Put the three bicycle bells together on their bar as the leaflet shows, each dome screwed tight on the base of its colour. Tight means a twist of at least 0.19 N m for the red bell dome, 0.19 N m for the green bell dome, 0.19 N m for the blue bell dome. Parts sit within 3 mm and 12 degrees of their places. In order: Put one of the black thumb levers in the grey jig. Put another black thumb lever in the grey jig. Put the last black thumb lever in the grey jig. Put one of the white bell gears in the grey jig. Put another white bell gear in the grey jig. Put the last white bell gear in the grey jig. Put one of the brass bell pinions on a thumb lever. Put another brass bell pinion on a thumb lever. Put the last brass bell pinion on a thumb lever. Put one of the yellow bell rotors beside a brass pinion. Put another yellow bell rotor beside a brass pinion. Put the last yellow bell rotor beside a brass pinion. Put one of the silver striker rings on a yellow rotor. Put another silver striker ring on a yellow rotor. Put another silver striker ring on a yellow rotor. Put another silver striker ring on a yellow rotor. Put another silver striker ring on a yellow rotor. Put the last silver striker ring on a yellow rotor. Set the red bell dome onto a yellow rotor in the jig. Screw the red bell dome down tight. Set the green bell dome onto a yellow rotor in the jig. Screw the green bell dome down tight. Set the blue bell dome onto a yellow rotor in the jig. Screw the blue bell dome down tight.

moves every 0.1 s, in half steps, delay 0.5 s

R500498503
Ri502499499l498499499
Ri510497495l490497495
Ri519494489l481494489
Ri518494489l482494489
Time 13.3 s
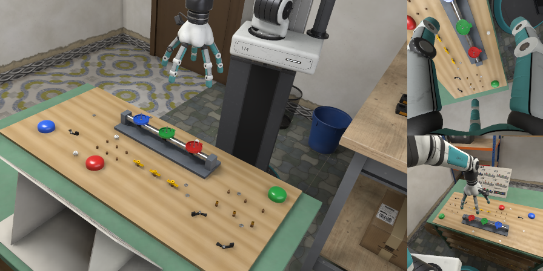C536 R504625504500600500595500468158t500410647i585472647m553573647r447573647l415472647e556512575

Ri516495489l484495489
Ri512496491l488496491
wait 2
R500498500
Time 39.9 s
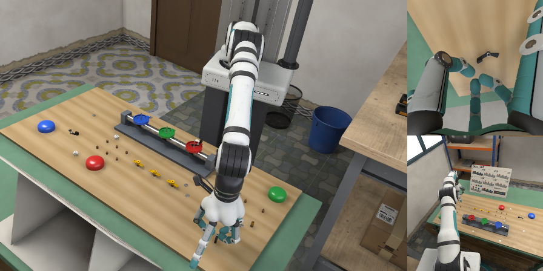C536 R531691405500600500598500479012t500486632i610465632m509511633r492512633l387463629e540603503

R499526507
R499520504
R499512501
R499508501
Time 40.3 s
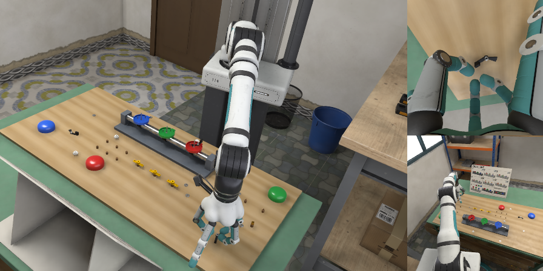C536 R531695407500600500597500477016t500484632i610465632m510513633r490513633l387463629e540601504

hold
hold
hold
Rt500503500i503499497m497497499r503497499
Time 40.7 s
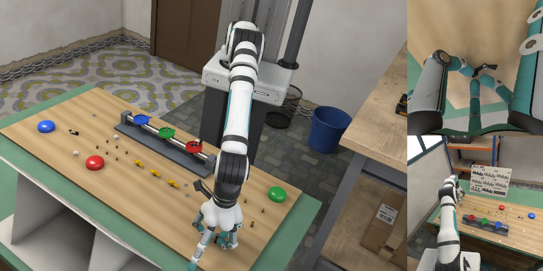C536 R531700408500600500597500476016t500484632i610465632m510513633r490513633l387463629e540603503

Rt500505500m497496499r504496499
Rm497496500r503496500
Rt500505500m497496500r503496500
Rt500505500m497496500r503496500
Rt500503500m496496500r504495500
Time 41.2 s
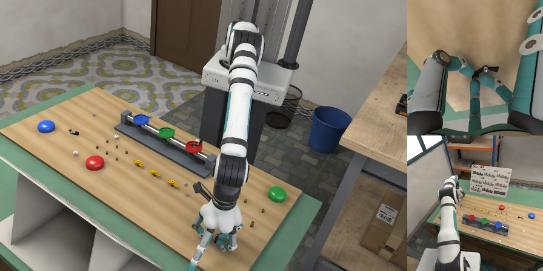C536 R531701407500600500597500476015t500484632i610465632m509512633r491512633l387463629e540604503

Rt500501499m498499498r502499498
Rt500503497i500500499m497497496r503497496l505501504
Rt500504496i497501502l506502505
Rt500505497i496501504m496496497l506502505
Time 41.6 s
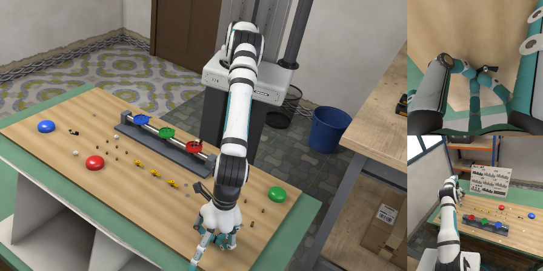C536 R531701407500600500597500476005t500490633i610464632m507508634r493508634l387463629e540604503

Ri497501502r504497497l506502505
Ri498500501l506502505
Rt500504497i497501502l506502504
R499492504i495502504l506502504
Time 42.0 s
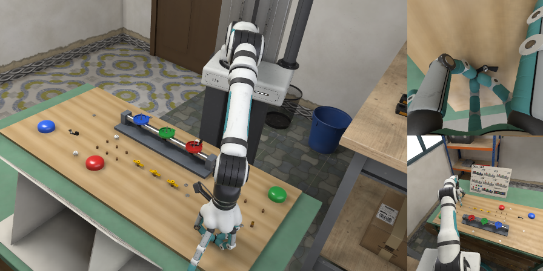C536 R531701407500600500597500476004t500490633i607465635m507508633r493507633l391464632e540604503

R499482504500502500500i495502504l506502504
R495460514499512499500i497501502l506502504
R489438530499526499500i501500499l506502503
R481420550500546500500
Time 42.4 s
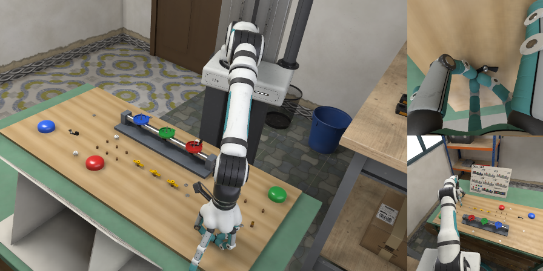C536 R531701407500600500597500476004t500491633i603467638m507508634r493507634l398467637e540604503

R474414571501566501500i500500499
R467424589500582500500i498501501
R462442604500594500500i496501502
R458466611501600499500i495501503
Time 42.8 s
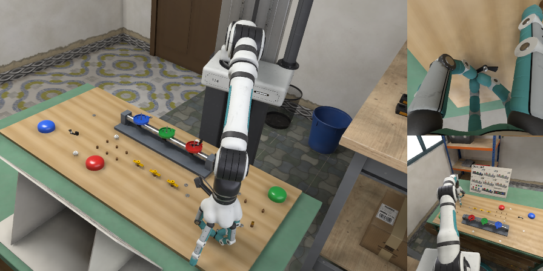C536 R530694410500600500595499467004t500491633i598468641m507508634r493507634l405469642e539595506

R460484612501604499500
R460496612503604500500
R460498609503604500500
R460498609501604499500
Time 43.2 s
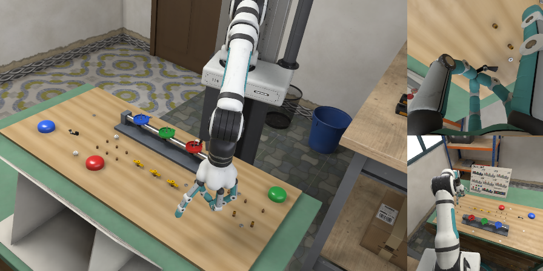C536 R524679428500600499561499421004t500491633i598469641m507508634r493507634l407470643e537572520

R458498611501604499500
R458498611501602499500
R458498611503602500500
R460498612503604500500
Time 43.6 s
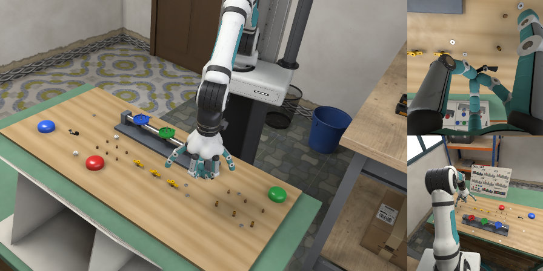C536 R515677452500600499489499401004t500491633i594469643m507508634r493507634l407470643e535558535

R461498611501604501500
R461498608500602500500
R461500608500600500500
R465500598503590500500m496496496r504498498
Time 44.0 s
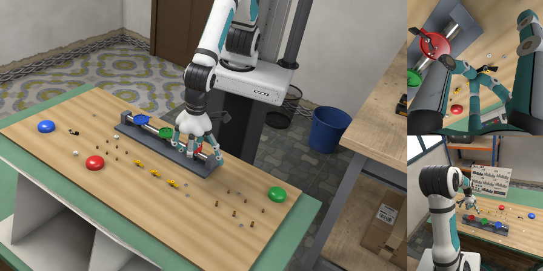C536 R507677475500600499423500436004t500491633i594469643m507508634r493507634l407470643e534549549

R470498581503576500500
R479498559501556501500
R486500539501536501500
R494500522501520501500
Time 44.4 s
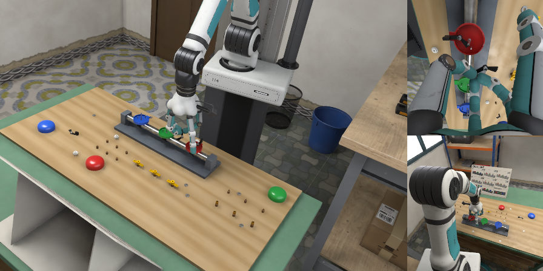C536 R499677498500600499400500507004t500491633i594469643m507508634r493507634l407470643e534544563

R498498509
hold
hold
hold
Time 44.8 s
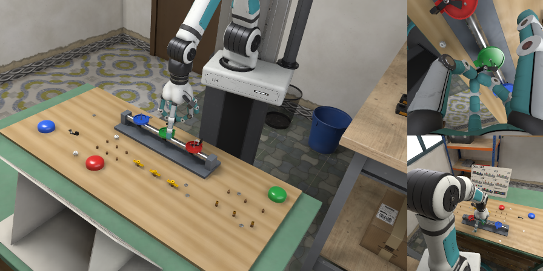C536 R494677512500600500413500549004t500491633i594469643m507508634r493507634l407470643e535542570

R499500501
hold
R500500500
R500500500
hold
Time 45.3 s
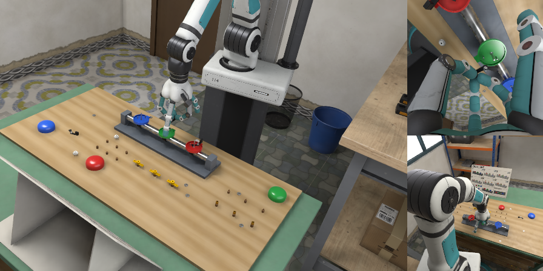C536 R494677513500600500414500552004t500491633i594469643m507508634r493507634l407470643e536542571

hold
R499502501
R499506501
R499514501
R500520503
R500522503
R499520501
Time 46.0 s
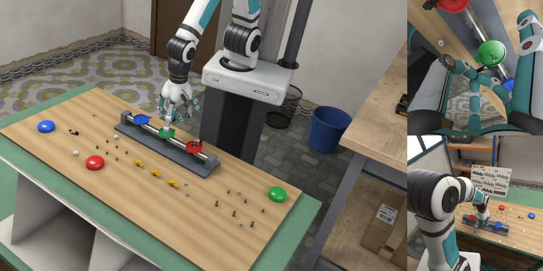C536 R494677512500600500414500552004t500491633i594469643m507508634r493507634l407470643e535542570

R499516501
R499510501
R501506501
R500504503
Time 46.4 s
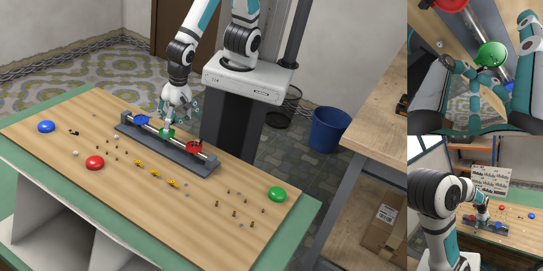C536 R493681513500600500414500552004t500491633i594469643m507508634r493507634l407470643e533543568

hold
R499500504m496497496r504496496
hold
R501500501
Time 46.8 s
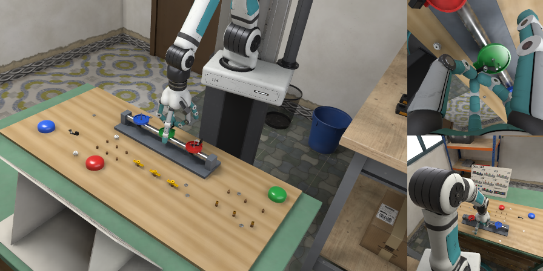C536 R493684512500600500414500552004t500491633i594469643m507508634r493507634l407470643e532544566

R503500500
R503500500
R503500500
R501500499
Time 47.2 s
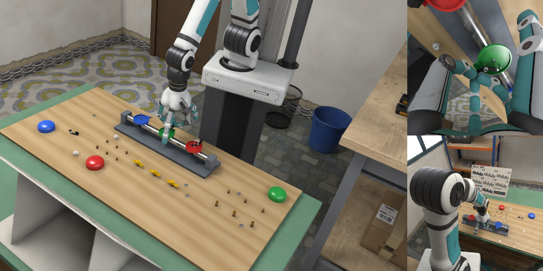C536 R493684513500600500414500552003t500491633i594469643m506508633r494508634l407470643e532544566

R499500499
hold
R496498502
R494498503
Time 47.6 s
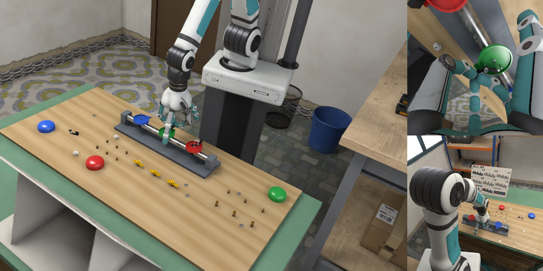C536 R494685513500600500414500552003t500491633i594469643m506508633r494507634l407470643e532544566

R496500504
hold
R499500504
hold
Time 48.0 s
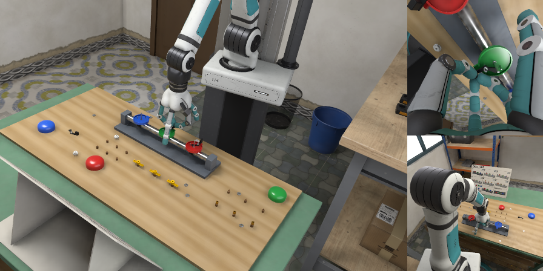C536 R494685512500600500414500552003t500491633i594469643m506508633r494507634l407470643e532544565

R500500503
R501500499
hold
hold
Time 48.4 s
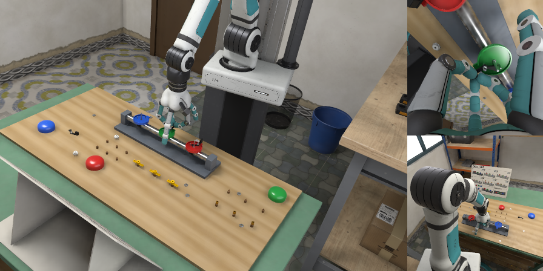C536 R493685513500600500414500552003t500491633i594469643m506508633r494508634l407470643e532544565

hold
hold
R499502501
R499506501
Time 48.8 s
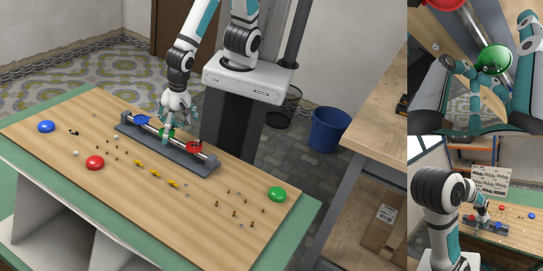C536 R493685512500600500414500552003t500491633i594469643m506508633r494508634l407470643e531544565

R499508501
R500506500
hold
R499500501
hold
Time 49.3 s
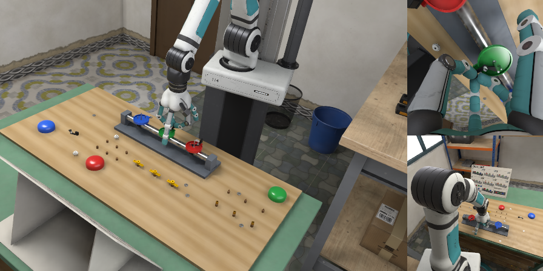C536 R493686513500600500414500552003t500491633i594469643m506508633r494508634l407470643e531544565

hold
Rm497497498r503498498
Rt500501499m499499499r501499499
Rt500499500m500501500r499500500
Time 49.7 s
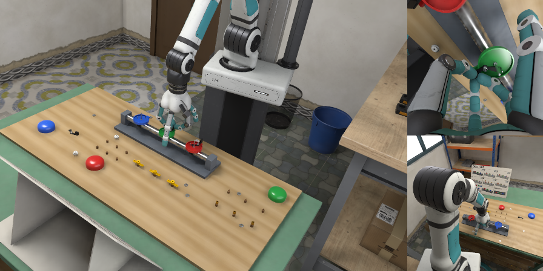C536 R493687512500600500414500552003t500491633i594469643m506508633r494507634l407470643e531544564

Rm500501500
Rt500499500m501501500r500501500
Rt500499500m501501500r500501500
Rt500497500m502503500r498503500
Rt500496500
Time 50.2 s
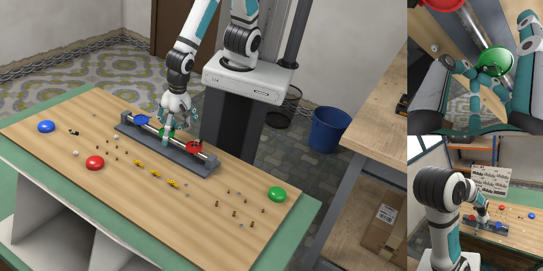C536 R493687512500600500414500552005t500490633i594469643m507508633r493508634l407470643e531544564

Rt500498500
Rm501502500
R501498501
R501490501
R500480503i504499497m499500500r500501499l495498498
